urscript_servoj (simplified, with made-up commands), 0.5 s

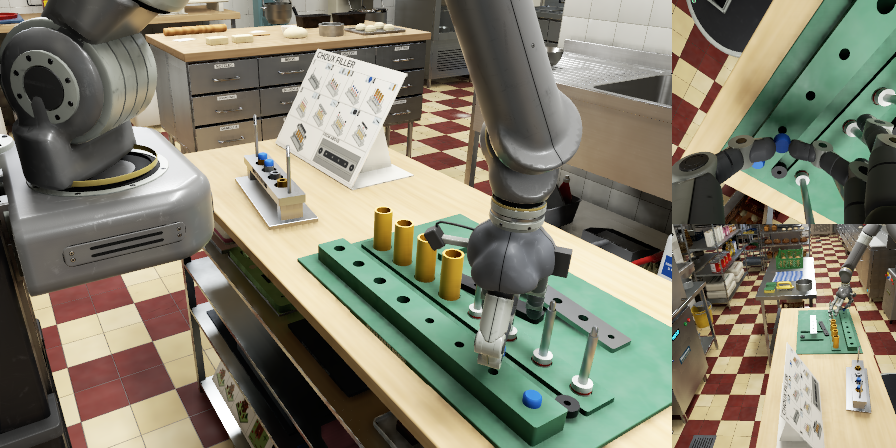R joints 41 38 11 118 -22 29 -60, 457 -245 918, 0 0 -100, 83 55 1, 13, tips 0 -22 158, 30 97 175, 0 15 160, -30 105 172. Torso joints 868. Base. Camera -19 -650 1375, 46 78 -44, 86 -51 0
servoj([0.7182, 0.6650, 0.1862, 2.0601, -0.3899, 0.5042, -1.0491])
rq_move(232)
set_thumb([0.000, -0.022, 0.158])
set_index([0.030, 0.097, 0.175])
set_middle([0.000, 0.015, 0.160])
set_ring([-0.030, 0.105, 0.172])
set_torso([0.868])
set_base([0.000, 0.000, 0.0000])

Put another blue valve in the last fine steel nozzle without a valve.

servoj([0.7789, 0.4914, 0.2722, 2.0263, -0.4005, 0.7608, -1.2308])
rq_move(255)
set_thumb([0.000, -0.017, 0.156])
set_index([0.030, 0.095, 0.176])
set_middle([0.000, 0.008, 0.156])
set_ring([-0.030, 0.102, 0.174])
set_base([0.000, 0.000, 0.0005])
